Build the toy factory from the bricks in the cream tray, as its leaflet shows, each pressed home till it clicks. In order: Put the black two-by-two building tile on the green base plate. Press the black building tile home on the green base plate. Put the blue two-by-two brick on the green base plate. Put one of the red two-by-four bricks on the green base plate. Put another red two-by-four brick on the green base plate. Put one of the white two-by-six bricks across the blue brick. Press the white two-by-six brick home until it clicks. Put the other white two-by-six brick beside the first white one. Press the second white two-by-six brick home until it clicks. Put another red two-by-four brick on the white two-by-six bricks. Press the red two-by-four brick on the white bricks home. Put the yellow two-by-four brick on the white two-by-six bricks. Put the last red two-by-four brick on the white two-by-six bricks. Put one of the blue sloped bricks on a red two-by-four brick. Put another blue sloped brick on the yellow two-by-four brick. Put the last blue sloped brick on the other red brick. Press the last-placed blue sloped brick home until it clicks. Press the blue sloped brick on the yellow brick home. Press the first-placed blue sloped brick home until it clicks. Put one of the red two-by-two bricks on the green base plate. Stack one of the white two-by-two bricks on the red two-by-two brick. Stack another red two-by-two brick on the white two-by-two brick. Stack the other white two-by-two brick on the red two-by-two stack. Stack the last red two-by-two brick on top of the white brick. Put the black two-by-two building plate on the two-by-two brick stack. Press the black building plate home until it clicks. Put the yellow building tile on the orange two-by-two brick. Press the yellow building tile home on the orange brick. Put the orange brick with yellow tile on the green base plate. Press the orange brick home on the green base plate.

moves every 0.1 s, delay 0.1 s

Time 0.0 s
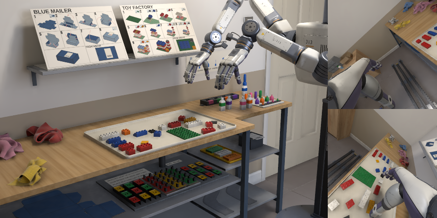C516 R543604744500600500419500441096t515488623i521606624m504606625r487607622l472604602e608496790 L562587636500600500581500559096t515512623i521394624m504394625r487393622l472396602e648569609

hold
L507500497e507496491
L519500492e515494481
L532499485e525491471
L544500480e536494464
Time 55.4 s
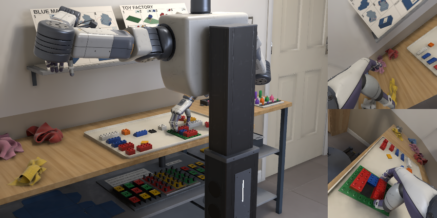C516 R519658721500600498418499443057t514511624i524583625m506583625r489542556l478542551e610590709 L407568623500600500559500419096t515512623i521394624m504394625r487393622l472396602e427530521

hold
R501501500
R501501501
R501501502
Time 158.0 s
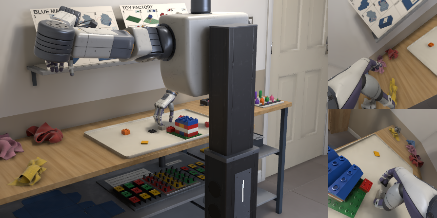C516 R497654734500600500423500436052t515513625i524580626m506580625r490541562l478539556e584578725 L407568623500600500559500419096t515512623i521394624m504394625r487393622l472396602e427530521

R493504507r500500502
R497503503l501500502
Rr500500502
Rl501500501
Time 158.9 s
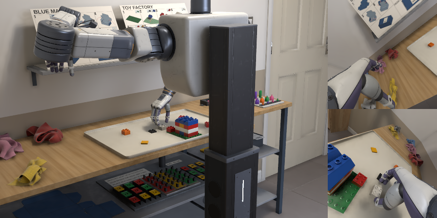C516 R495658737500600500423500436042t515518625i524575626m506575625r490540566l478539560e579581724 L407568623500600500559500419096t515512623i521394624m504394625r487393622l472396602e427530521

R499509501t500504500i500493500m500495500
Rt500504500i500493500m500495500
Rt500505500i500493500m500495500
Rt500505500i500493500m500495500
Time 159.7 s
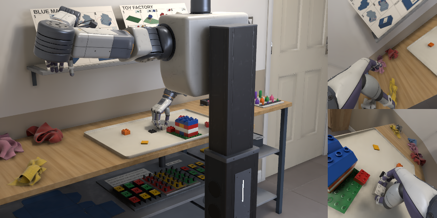C516 R495661737500600500424500435029t515522624i524565626m506566625r490540566l478539560e578582724 L407568623500600500559500419096t515512623i521394624m504394625r487393622l472396602e427530521

R500497499t504538486i497481493m499485493
R501488499r500500497l501500497
R503479497t505536486i497480493m499484493r500500497
R512475487500501500500l500500498e524484506
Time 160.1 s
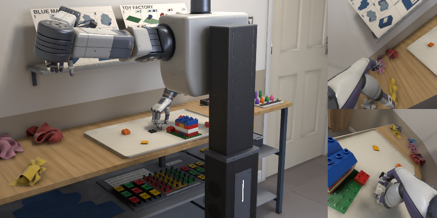C516 R495658737500600500424500435025t514525624i524564626m506566625r490540562l479539556e581580725 L407568623500600500559500419096t515512623i521394624m504394625r487393622l472396602e427530521

R520477476500502500500r500500497l500500498
R523487472
R521499474r500501497l500501498
R514506484
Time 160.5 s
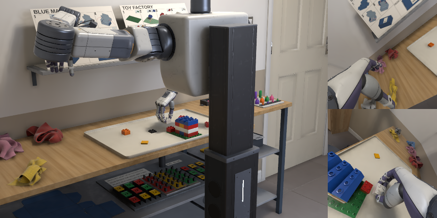C516 R503650727499600501423500436025t514525624i525564626m505566625r490540559l479540554e594575725 L408568623500600500559500419096t515512623i521394624m504394625r487393622l472396602e428530521

R507508492
R502506497r500501498l500501498
hold
hold
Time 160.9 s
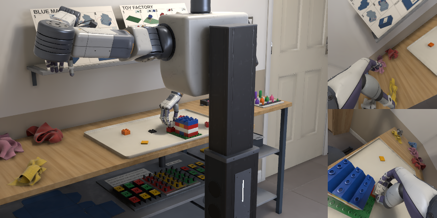C516 R506653724500600500423500436025t514525624i525564626m505566625r490541557l478541552e596576724 L407568623500600500559500419096t515512623i521394624m504394625r487393622l472396602e428530521

Rr499502499
R500500500500501500500
R500502500500504500500
R500503500500506500500
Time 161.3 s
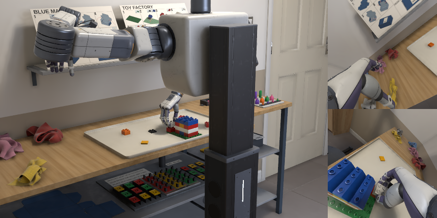C516 R505653724499600500422500437025t514525624i525564626m505566625r490543556l478541551e596576724 L407568623500600500559500419096t515512623i521394624m504394625r487393622l472396602e428530521

R500503500
R500502500
R499502501
hold
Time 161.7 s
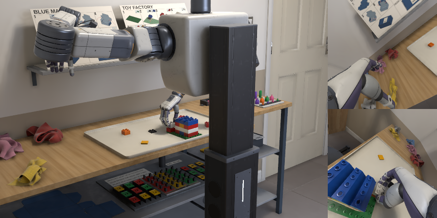C516 R505654724499600500419500441025t514525624i525564626m505566625r490543556l478541551e597576723 L407568623500600500559500419096t515512623i521394624m504394625r487393622l472396602e427530521

R499502500
hold
R499501499
R500501498
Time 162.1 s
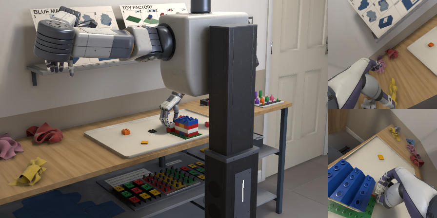C516 R505654724500600500419500441025t515525624i525564626m505565625r490543556l478541551e597576723 L407568623500600500559500419096t515512623i521394624m504394625r487393622l472396602e427530521

hold
R501502499
R501502500
R500503500
R500507500t506536486i496479492
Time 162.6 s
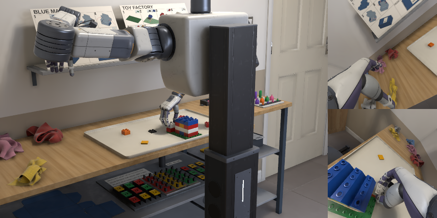C516 R505654724499600500419500441025t514524624i525564626m505565625r490543556l478541551e597577723 L407568623500600500559500419096t515512623i521394624m504394625r487393622l472396602e427530521

R500510500
R500511500
R500510500
R500511500t504536486i497481493m500485494
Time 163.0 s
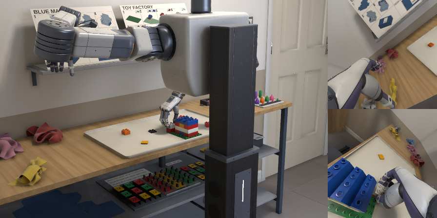C516 R505655724499600501419500441025t515524624i524564626m505565624r490543556l478541551e596577723 L408568623500600500559500419096t515512623i521394624m504394625r487393622l472396602e427529521

R500510500
R501506500
R501502500
R500502500
hold
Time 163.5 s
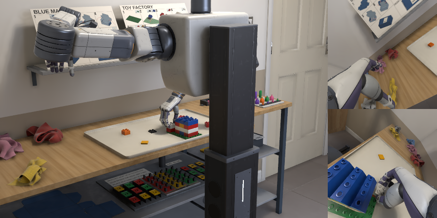C516 R505655724500600500419500441025t514524624i523564626m506565624r490543556l478541551e596577723 L407568623500600500559500419096t515512623i521394624m504394625r487393622l472396602e428530521

hold
hold
R500502500t503528491i498485495m500489495
R500501500t501510498i500495499m500496499
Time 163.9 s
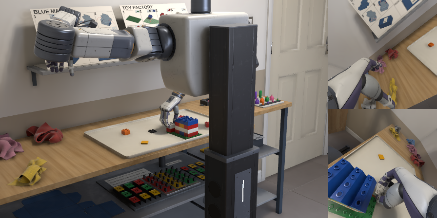C516 R505655724499600500419500441025t514524624i523564626m506565624r490543556l478541551e596577723 L407568623500600500559500419096t515512623i521394624m504394625r487393622l472396602e427530521

Rt500499500i500501500m500501500
R500498500t500497500i500503500m500503500
R501489501t500496500i499505500m500505500e504491503
R504477502500501500500t501489499i500516499m500515500r500498504l500500503
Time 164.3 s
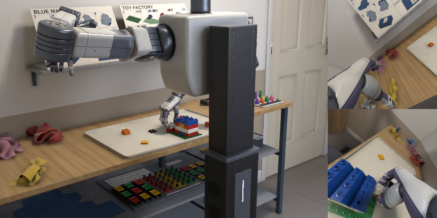C516 R505653724500600500419500441032t514521624i523567626m506568625r490543556l478541551e597576724 L407568623500600500559500419096t515512623i521394624m504394625r487393622l472396602e427530521

R515469507500504500500t501491500i500513500m500511501r500499504l500499503
R527467512500508500500t501495500m500507500r500498507l501498506
R539474517500510500500t500500501i500501500r500500504l501499503
R545483520500511500500t500501500r500500503l500500503
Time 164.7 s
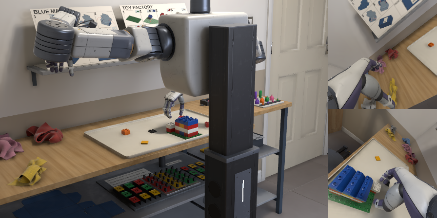C516 R516640728499600501414500449052t515512624i523580626m506580625r490541562l478540556e610567723 L407568623500600500559500419096t515512623i521394624m504394625r487393622l472396602e428530521

R549493522499512500500t500501500r500500502l500500502
R548498522499512500500r500500502
R549503522500512499500r500500502
R548508521500512499500l501500501
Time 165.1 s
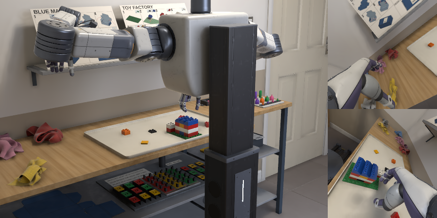C516 R537639738500600500406500465051t515513624i523579625m506580625r490541565l478540558e625560715 L407568623500600500559500419096t515512623i521394624m504394625r487393622l472396602e428530521

R544517519500511500500r500499501
R538524517500510500500
R526528512500507500500e504499497
R514528507500504500500
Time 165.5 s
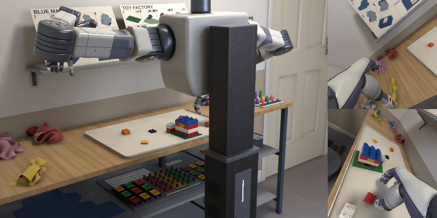C516 R553648744500600500402500479051t515513624i523579625m506580625r490540566l479540559e631557711 L408568623500600500559500419096t515512623i521394624m504394625r487393622l472396602e428530521

R505522503
R502515501
R500507500
hold
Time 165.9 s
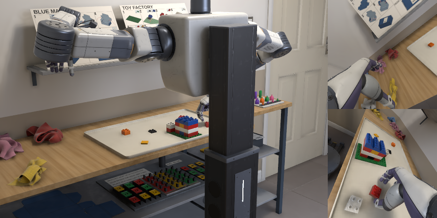C516 R554655745500600500402500480051t515513624i523579625m506580625r490540566l479540559e630560712 L407568623500600500559500419096t515512623i521394624m504394625r487393622l472396602e427530521

hold
R500510500t500505500i501495500m500496500
R500518500
R499517499t500505500i500495500m500496500
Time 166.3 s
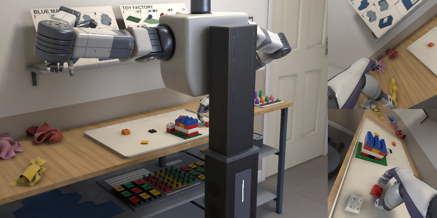C516 R554659745500600500402500480045t515517625i524576625m506577625r490540566l479540559e628562712 L407568623500600500559500419096t515512623i521394624m504394625r487393622l472396602e427530521

R499509500t500504500i500495500m500496500
R500504501t500504500i500495500m500496500
R500501500t500504500i500495500m500496500
Rt500505500i500495500m500496500
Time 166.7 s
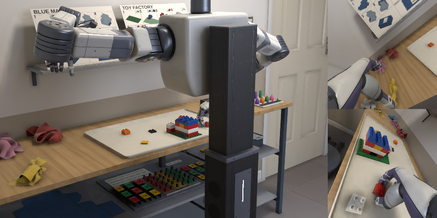C516 R554661745500600500402500480034t515521625i524570625m506572625r490540566l479540559e627564713 L407568623500600500559500419096t515512623i521394624m504394625r487393622l472396602e427530521

Rt500505500i500495500m500496500
Rt500505500i500494500m500496500
Rt500499500i500499500m500496501
R501499500m500498500
R501497500t501515496i499492498m500495498r500500499
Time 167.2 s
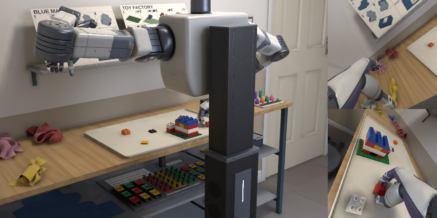C516 R554661745500600500402500480030t515522625i524567626m506567626r490540566l479540559e628564712 L407568623500600500559500419096t515512623i521394624m504394625r487393622l472396602e427530521

R500488500t503530491i498485496m500490496r500500497l500500498
R498476499t504538485i497481493m500486493
R493463497500497500500t504536486i497481493m499485493r500500497l501500497
R485455493500493500500i497480493m499484493r500500497
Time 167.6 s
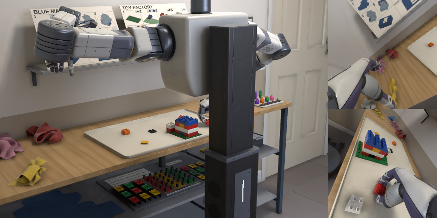C516 R554654745500600500402500480025t515526624i524566626m507567625r490540563l479540557e630559712 L407568623500600500559500419096t515512623i521394624m504394625r487393622l472396602e427530521

R473458488500490500500l501501498
R462467484500488499500r500500497l500500498
R454480480499487499500
R451489479499487500500r500501497l500500498e469512519
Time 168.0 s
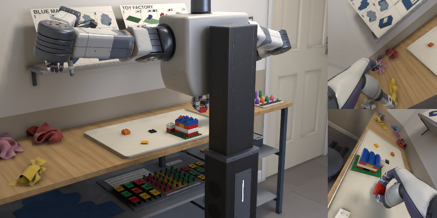C516 R541638739500600501406501465025t514526624i524566626m507567625r490540560l479540554e626559715 L407568623500600500559500419096t515512623i521394624m504394625r487393622l472396602e427530521

R449496478500486500500
R450501478500486500500
R451508477500487501500t505536486r500501498l500501498
R454513480500489501500
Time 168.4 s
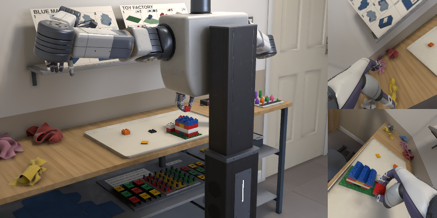C516 R519637730500600500415500447025t514526624i524566626m507567625r490541558l479540553e610566723 L407568623500600500559500419096t515512623i521394624m504394625r487393622l472396602e427530521

R464519484500491500500
R477523490500494500500r499502499l500501499
R489521494
R497515497e493505500
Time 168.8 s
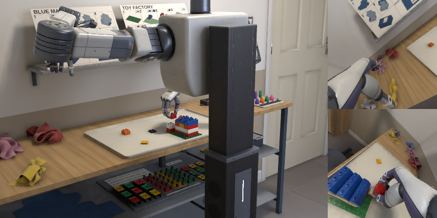C516 R506645724500600500422500437025t514526624i524566626m507567625r490543556l478542551e598574725 L407568623500600500559500419096t515512623i521394624m504394625r487393622l472396602e427530521

R500507500
R500502500
hold
hold
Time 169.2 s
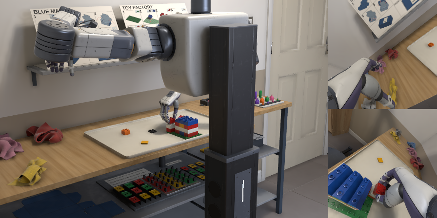C516 R505648724500600500422500438025t514526624i524566626m507567625r489543556l478542551e597574725 L407568623500600500559500419096t515512623i521394624m504394625r487393622l472396602e427530521

R500501500500502500500
R500502500499504499500
R500502500499504499500
R500502500t506536486
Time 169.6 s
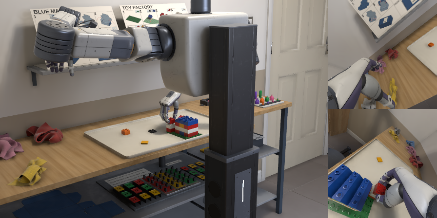C516 R505649724501600499419500441025t514526624i524566626m507567625r489543556l478542551e597574725 L407568623500600500559500419096t515512623i521394624m504394625r487393622l472396602e427530521

hold
R501501499
hold
R502501500
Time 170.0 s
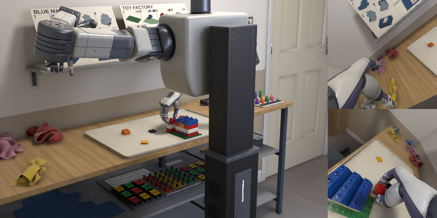C516 R506649724501600499419500441025t515526624i524566626m507566625r489543556l478542550e598574724 L407568623500600500559500419096t515512623i521394624m504394625r487393622l472396602e427530521

hold
R500501501
hold
R499501501
R499502501
R500503500
R500506500
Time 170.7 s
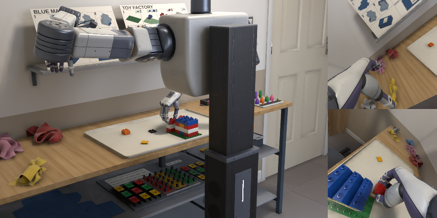C516 R506649724501600499419500441025t516526624i524566626m507566625r489543556l478542550e598574724 L407568623500600500559500419096t515512623i521394624m504394625r487393622l472396602e427530521

R500510500
R500512500
R500513500t503536485
hold
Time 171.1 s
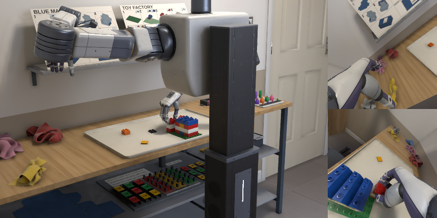C516 R506649724500600500419500441025t516525624i524565625m507566624r489543556l478542551e597574724 L408568623500600500559500419096t515512623i521394624m504394625r487393622l472396602e427530521

hold
R501509500
R501505500
R501504500
hold
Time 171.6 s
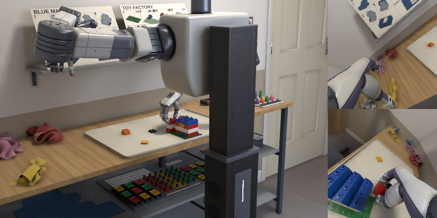C516 R506649724501600499419500441025t515525624i524565625m507566624r489543556l478542550e598574724 L407568623500600500559500419096t515512623i521394624m504394625r487393622l472396602e427530521

hold
R500505500
hold
R500503500500499500500
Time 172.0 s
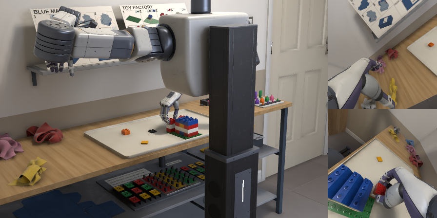C516 R506649724501600499419500441025t515525624i524565625m507566624r489543556l478542550e598574724 L408568623500600500559500419096t515512623i521394624m504394625r487393622l472396602e427530521

R500501500
R500501501500499500500
hold
R500502502
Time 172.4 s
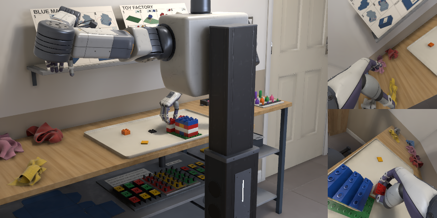C516 R506649724500600499420500440025t515525624i524565625m507566624r489543556l478542550e598574724 L407568623500600500559500419096t515512623i521394624m504394625r487393622l472396602e427530521

R499502502
R499502501
R499502500
R500501499
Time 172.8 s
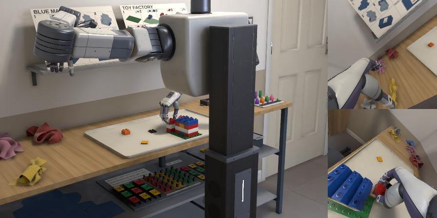C516 R505649724501600499420500440025t515525624i524565625m507566624r489543556l478542550e597574724 L407568623500600500559500419096t515512623i521394624m504394625r487393622l472396602e427530521

R500502498
R500502499
R500503500
R500506500
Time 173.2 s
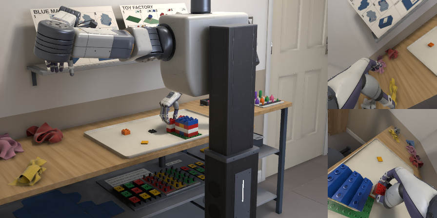C516 R506649724500600500420500440025t514525624i524565625m506566624r489543556l478542550e597575724 L407568623500600500559500419096t515512623i521394624m504394625r487393622l472396602e427530521

R500510500t505536486
R500511500
R500510500
R501511500
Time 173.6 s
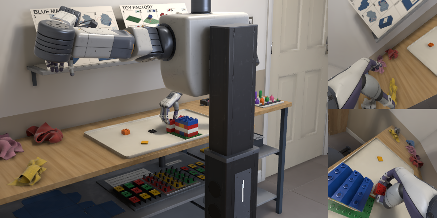C516 R505650724500600500420500440025t515525624i524565625m507566624r489543556l478542550e597575724 L408568623500600500559500419096t515512623i521394624m504394625r487393622l472396602e427530521

R501510500
R501506500
R501502500
hold
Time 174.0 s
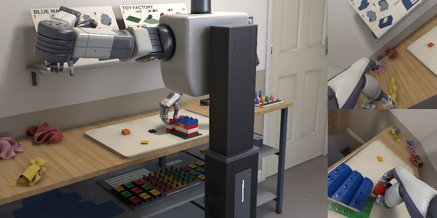C516 R506650724500600500420500440025t515525624i524565625m507566624r489543556l478542550e597575724 L407568623500600500559500419096t515512623i521394624m504394625r487393622l472396602e427530521

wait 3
R500502500t503528491i498486496m499489496
R500501500t501510498i499495499m500496499
Rt500499500i500501500m500501500
R501499500t500497500i500503500m500503500
